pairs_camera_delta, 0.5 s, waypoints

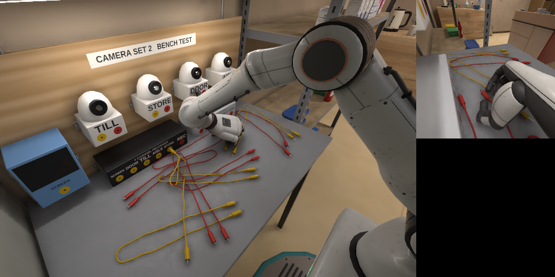R 79 -18 895, -2 36 93, 100 -4 3, 13, tips 24 42 154, 25 91 155, 9 62 105, -14 57 94, -30 56 85. Base. Camera 1344, 0 -78 -63

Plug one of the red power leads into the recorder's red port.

position x=+0 y=+3 z=+2 rotation rx=-0.1 ry=-0.4 rz=+0.1 grip=-6 thumb thumb_x=+0 thumb_y=+4 thumb_z=+0 index index_x=+0 index_y=-2 index_z=+1 middle middle_x=+0 middle_y=+0 middle_z=+0 ring ring_x=+0 ring_y=+0 ring_z=+0 little little_x=+0 little_y=+0 little_z=-1 | base forward=+0 left=+0 turn_left=+0.0
